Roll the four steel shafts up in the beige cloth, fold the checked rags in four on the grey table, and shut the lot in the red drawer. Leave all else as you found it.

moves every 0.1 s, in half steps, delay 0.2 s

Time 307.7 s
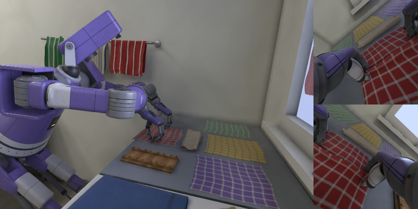C513 R509596480500600500596500474018t515527624i521559625m504560625r488555622e479541411 L521595524501600500404501527011t515470625i521443625m504444625r488448622e445560584

Rt500505500i500495500m500496500r500495500 Lt500493500i500505500m500505500
Rt500505500i500495500m500496500r500496500 Lt500492500i500505500m500505500
Rt500505500i500495499m500496500 Lt500491499i500506499m500505500
Rt500505500i500495499m500496500 L500510500t500490499m500504499
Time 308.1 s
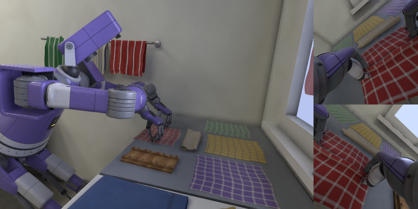C513 R509596480500600500596500474007t515532624i521553626m504556625r487549622e479541411 L521595524501600500404501527002t515466626i521448626m504449626r488453622e445559584

Rt500505500i500496499m500496500 Lt501482494i499508497m500505497
Rt500506500m500495500 Lt502472489i498514494m501508495
Rt500501500m500495500 Lt504464483i498519491m501511494
Rt501509498i499495498m500498499 Lt504465484
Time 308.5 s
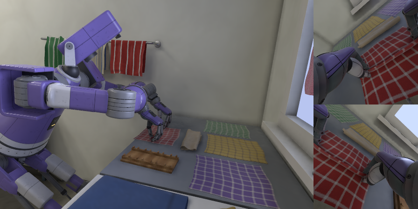C513 R508595480500600500596500474001t515535625i521550626m504551626r487547622e479541411 L521595524501600500404501527000t515464626i521450626m504450626r488453622e445560584

Rt502521493i498488495m500495497
Rt504531487i498483492m500493495
Rt504532486i498481491m501491495 Lt503467485
hold
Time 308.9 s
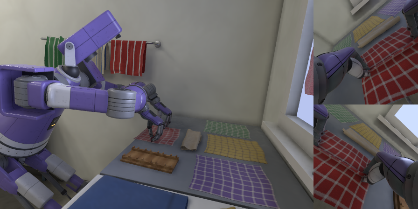C513 R508595480500600500596500474000t514536625i520550626m504550626r487547622e479541411 L521595524501600500404501527000t516462625i521449626m503453625r488453622e445560584

hold
hold
R501504499 L500506500
R501500499 L500502500
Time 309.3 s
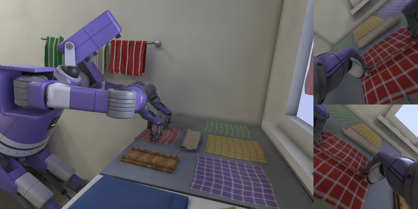C513 R508595480500600500596500474000t515537625i522550626m505550626r487547622e479541411 L521595524501600500404501527000t516462625i521449626m503453625r488453622e445560584

R501494499 L500496500
R500484500 L500486500
R499474499 L500474500
R500468500 L500466500
R501462499 L503462500
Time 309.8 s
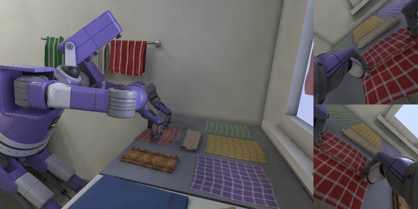C513 R509593480500600500596500473000t515537625i522550626m505550626r487547622e479539411 L521593524500600500404500527000t516462625i521449626m503454625r488453622e446559584

R504456499 L506456500
R510452496 L510454498
R515454495 L514452497
R518454495 L520454494
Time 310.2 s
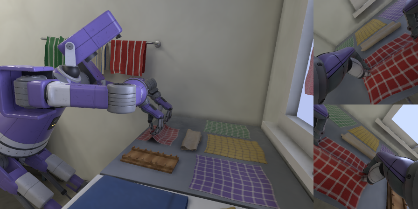C513 R509585479500600499596500474000t515537625i522550626m505550626r487547622e479534411 L521585524500600500404500527000t516462625i521449626m503454625r488453622e449558583

R521456493 L524456493
R525458491 L528460494
R530464490 L532464492e536494477
R537468488 L538470489e539492474
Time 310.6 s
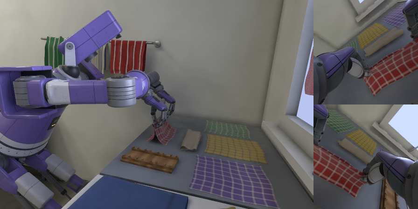C513 R513576478500600499596500474000t515537625i522550626m505550626r487547622e478529410 L526576522500600500404500527000t516462625i521449626m503454625r488453622e455557579

R542474488 L541474489
R544482487 L545482488
R542488488 L544488489
R539492488 L538492489
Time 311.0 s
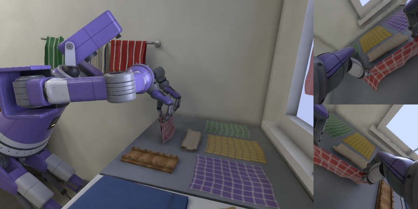C513 R521569476500600499596500473000t515537625i522550626m505550626r487547622e478526409 L533570520500600500404500527000t516462625i521449626m503454625r488453622e464556573

R535492489 L534492491
R528494491 L528494494
R521496493 L523494494
R514498497 L514498497
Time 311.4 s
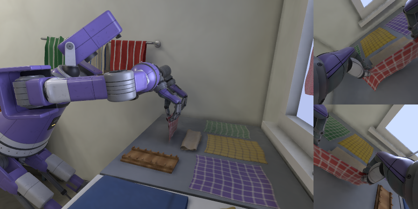C513 R528568474500600499596500474000t515537625i522550626m505550626r487547622e478526410 L541568518500600500404500527000t516462625i521449626m503454625r488453622e469556567

R510498498 L510498498
hold
R501500499
L500500500
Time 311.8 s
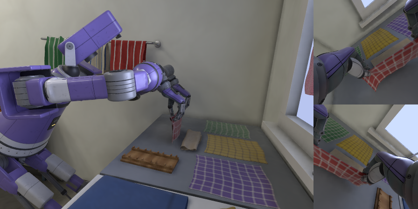C513 R531567473500600499596500474000t515537625i522550626m505550626r487547622e478526410 L544567517500600500404500527000t516462625i521449626m503454625r488453622e471556566

hold
hold
hold
hold
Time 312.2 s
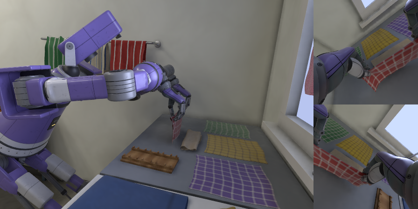C513 R531567473500600499596500474000t515537625i522550626m505550626r487547622e478526410 L544567517500600500404500527000t516462625i521449626m503454625r488453622e470556566

hold
hold
hold
hold
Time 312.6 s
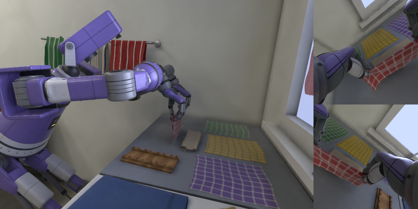C513 R531567473500600499596500474000t515537625i522550626m505550626r487547622e478526410 L544567517500600500404500527000t516462625i521449626m503454625r488453622e470556566

R504500499 L503500500
R507500498 L507500498
R513502496 L513502496
R517502494 L518502495
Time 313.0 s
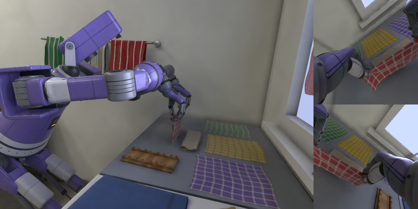C513 R532567473500600500596500473000t515537625i522550626m505550626r487547622e478526410 L545567517500600500404500527000t516462625i521449626m503454625r488453622e471556565

R524504493 L525504494
R528506491 L528506491
R520518494 L520516494
R507526498 L507526498
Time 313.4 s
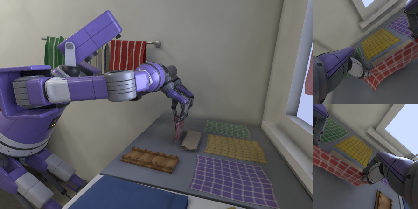C513 R537568471500600499596500473000t515537625i522550626m505550626r487547622e478526411 L549568516500600500404500527000t516462625i521449626m503454625r488453622e474556562

R492532503 L492534503
R479532505 L480532506
R470530508 L472528509
R469526509 L468526510
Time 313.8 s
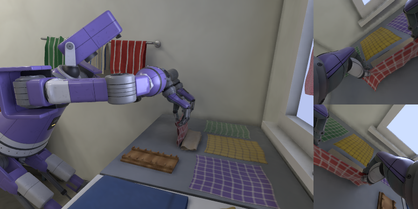C513 R536574472500600500596500474000t515537625i522550626m505550626r487547622e478529410 L549574516500600500404500527000t516462625i521449626m503454625r488453622e472558563

R466524509 L466524509
R466522509 L465522511
R465520508 L465520511
R466520509 L465520511
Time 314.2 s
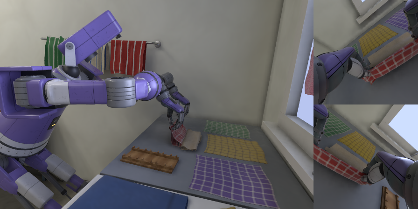C513 R529579474500600500596500474000t515537625i522550626m505550626r487547622e478532409 L542579518501600500404501527000t516462625i521449626m503454625r488453622e466561569

R465520511 L466520509
R462520511 L465520511
R463518509 L465520511e467492529
R465518511 L465520511
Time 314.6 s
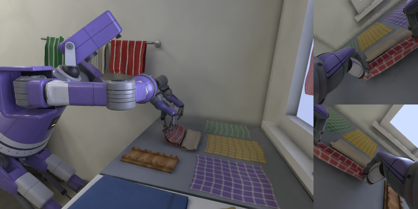C513 R522583476500600500596499474000t515537625i522550626m505550626r487547622e478534409 L535583520501600500404501527000t516462625i521449626m503454625r488453622e459562574

R465520511 L463520512
R463520509 L463518512
R463518509 L465518511
R463518509 L465518511
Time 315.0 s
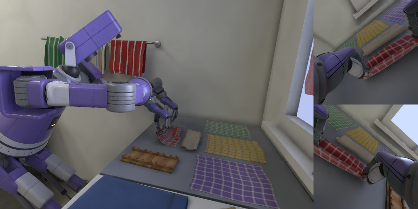C513 R514587478500600500596500474000t515537625i522550626m505550626r487547622e478535410 L527587522501600500404501527000t516462625i521449626m503454625r488453622e452560580

R463518509 L465518511
R465518511 L465518511
R466516509e502518507 L468516510
R469514509 L469514509
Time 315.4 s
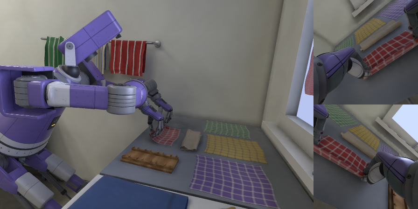C513 R507590480500600500596500474000t515537625i522550626m505550626r487547622e479538411 L520591524501600500404501527000t516462625i521449626m503454625r488453622e445557585

R475512506 L473512508
R480508506 L479508507
R486506503 L486506506
R490504502e500490503 L492506503
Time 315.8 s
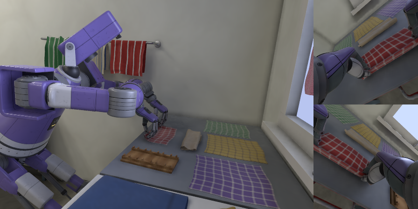C513 R502593481500600500596500474000t515537625i522550626m505550626r487547622e479540413 L514593526501600500404501527000t516462625i521449626m503454625r488453622e440553588

Re500488500
hold
R500502500
hold
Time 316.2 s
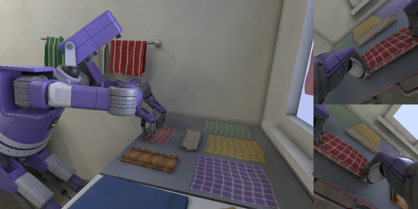C513 R500594482500600499596500474000t515537625i522550626m505550626r487547622e479539413 L513594526500600500404500527000t516462625i521449626m503454625r488453622e439552588

Ri497481491m499492495 Lt503468485m502507496r500499500
Rt502521491i498490495m499499497r499506501 Lt502478491i499511495m501499498r499493501
Rt501501498i499509501m499511500r500513501 Lt500500498i500492501m501491499r499480502
Rt500486500i500519500m500515500r499522500 Lt499515499i499482500m500480501r499480500
Rt500482500i500518500m500519500r500515499 Lt498520500i499481499m500477501r501487499
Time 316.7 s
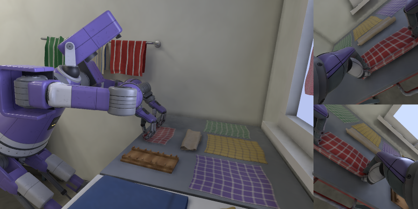C513 R500594482500600499596500474000t515538624i521553626m504554625r487553622e479539413 L513594526500600500404500527000t516460625i522446626m504450624r487445623e439552588

Ri500515499m500513500r501508499 Lt499517500r501493498
Rt500494500i500506500r501506500 Lt500506500i500494499m500493500r501494499
Ri500502500 Li500499500m500499500
hold
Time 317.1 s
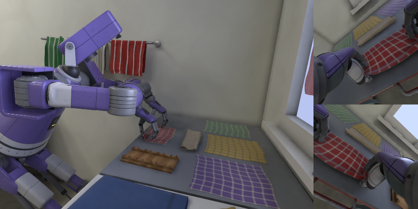C513 R500594482500600499596500474035t515521624i521572625m504572625r488569622e479539413 L513594526500600500404500527036t515479624i521428625m504427625r488430621e439552588

hold
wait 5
R499498501501500501500 L499498501
L499496501500500503500
R497494500501500504500 L496494501500500506500
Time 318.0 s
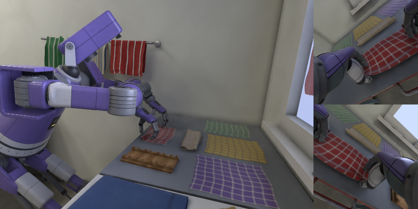C513 R500594482500600500596500474036t515521624i521572626m504572625r488572622e479539413 L513594526500600500404500527035t515478624i521428625m504428625r488427621e439552588

R496492501502500507500 L496494501502500507500
R496490501503500508500 L496492501503500508500
R493492502503500508500 L494490500503500508500
R494492500503500508500 L493490502503500508500
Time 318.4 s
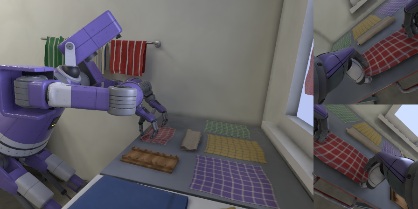C513 R499592482496600501596505474036t515521624i521572626m504572625r488572622e479539413 L512592527496600501404496527035t515478624i521428625m504428625r488427621e440553588

R493492502502500510500 L493490502503500508500
R496492501500500508500e500488500 L493492502503500508500
R496492501502500507500e500482500 L496492501502500507500
R496492501501500504500e500480497 L496494501502500507500
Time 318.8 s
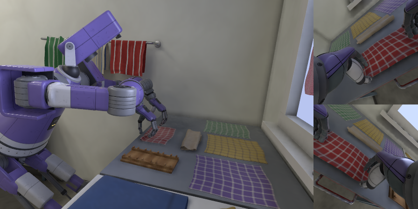C513 R498590482489599503596511474036t515521624i521572626m504572625r488572622e479538412 L511590527490599503404490527035t515478624i521428625m504428625r488427621e442553587

R497494500501500504500e500484497
Re500490500
L500500500
hold
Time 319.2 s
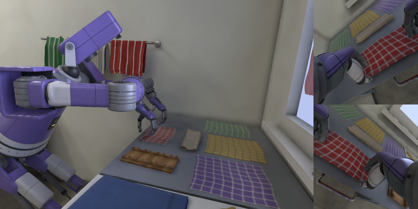C513 R497589483487599504596514474036t515521624i521572626m504572625r488572622e479535412 L510590527487599504405486527035t515478624i521428625m504428625r488427621e443554586

hold
R500502500 L500502500
R500506500 L503504500
R501510499501502501500 L503510500500500503500
R503514500 L504514499
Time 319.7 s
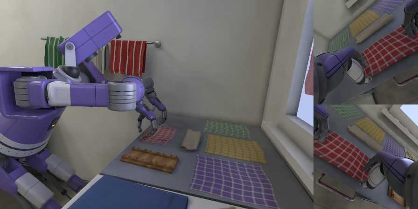C513 R497590483487599503596514474036t515521624i521572626m504572625r488572622e479535412 L510590527487599504405486527035t515478624i521428625m504428625r488427621e443554586

R503516500500500503500 L504516499501500501500
R500516500 L503516500501500501500
R497516500 L500516500
R493514502 L494514500
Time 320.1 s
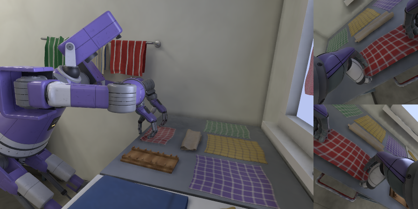C513 R497593482485599504595516474036t515521624i521572626m504572625r488572622e479537412 L511593527485599504405485527035t515478624i521428625m504428625r488427621e444556586

R489508503 L487508502
R489502503 L482504505
R489502503 L480504506
R489502503 L480502506
